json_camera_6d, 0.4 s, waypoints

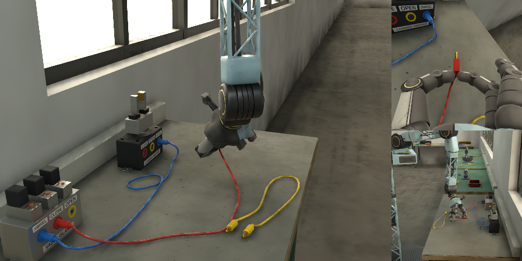R 63 40 1165, -12 38 92, 82 -48 30, 4, tips 0 -17 158, 30 95 176, 0 11 161, -30 95 176. Camera 514, 0 -94 -34
{"arm": {"position": [0.063, 0.040, 1.165], "rotation": [-0.552, -0.795, 0.251, 0.825, -0.477, 0.305], "gripper": 0.004, "thumb": [0.000, -0.017, 0.158], "index": [0.030, 0.095, 0.176], "middle": [0.000, 0.011, 0.161], "ring": [-0.030, 0.095, 0.176]}}

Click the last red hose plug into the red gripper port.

{"arm": {"position": [-0.042, 0.063, 1.171], "rotation": [-0.849, -0.526, 0.059, 0.466, -0.690, 0.555], "gripper": 0.000, "thumb": [0.000, -0.010, 0.155], "index": [0.030, 0.095, 0.176], "middle": [0.000, 0.000, 0.154], "ring": [-0.030, 0.096, 0.176]}}
